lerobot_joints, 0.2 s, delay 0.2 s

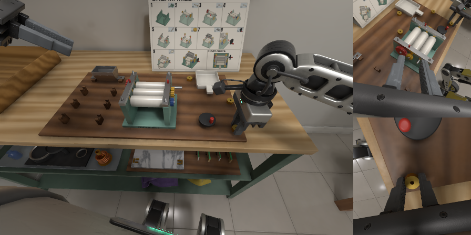R joints 78 34 -79 110 -98 97 -28, 398 -100 828, 0 0 -100, 98 22 0, 23. L joints 124 100 -94 116 -53 77 -33, 358 329 1040, 44 -63 -64, -82 -57 0, 26. Torso joints 298. Base. Head 14 50. Camera 115 19 1166, 62 16 -77, 24 -97 0
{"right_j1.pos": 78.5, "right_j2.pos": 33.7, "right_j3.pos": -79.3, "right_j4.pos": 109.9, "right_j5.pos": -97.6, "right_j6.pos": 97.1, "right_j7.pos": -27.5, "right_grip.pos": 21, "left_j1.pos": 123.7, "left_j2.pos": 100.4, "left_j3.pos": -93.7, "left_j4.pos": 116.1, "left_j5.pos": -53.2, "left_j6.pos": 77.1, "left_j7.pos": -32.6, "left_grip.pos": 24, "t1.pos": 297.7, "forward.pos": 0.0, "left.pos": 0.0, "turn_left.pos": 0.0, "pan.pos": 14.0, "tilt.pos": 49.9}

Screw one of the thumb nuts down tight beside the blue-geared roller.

{"right_j1.pos": 80.3, "right_j2.pos": 32.9, "right_j3.pos": -78.1, "right_j4.pos": 109.8, "right_j5.pos": -95.5, "right_j6.pos": 98.9, "right_j7.pos": -28.0, "right_grip.pos": 0, "left_j1.pos": 123.7, "left_j2.pos": 100.4, "left_j3.pos": -93.7, "left_j4.pos": 116.0, "left_j5.pos": -53.2, "left_j6.pos": 77.1, "left_j7.pos": -32.6, "left_grip.pos": 24, "t1.pos": 297.8, "forward.pos": 0.0, "left.pos": 0.0, "turn_left.pos": 0.0, "pan.pos": 14.0, "tilt.pos": 49.9}
